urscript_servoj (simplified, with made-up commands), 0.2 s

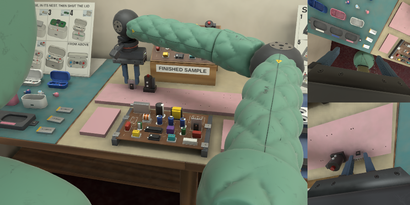R joints 91 22 -87 80 -91 92 67, 889 2 868, 1 0 -100, 14 99 0, 29. L joints 93 54 -64 111 102 -115 60, 680 294 1086, 0 0 -100, 0 -100 0, 110. Torso joints 502. Camera -57 -213 1350, 85 12 -52, 12 -99 -4
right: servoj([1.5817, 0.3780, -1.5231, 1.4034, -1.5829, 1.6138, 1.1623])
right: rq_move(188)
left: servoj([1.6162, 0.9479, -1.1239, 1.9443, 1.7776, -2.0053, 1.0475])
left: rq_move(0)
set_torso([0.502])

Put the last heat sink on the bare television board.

right: servoj([1.5904, 0.3777, -1.5185, 1.4041, -1.5760, 1.6242, 1.1463])
right: rq_move(210)
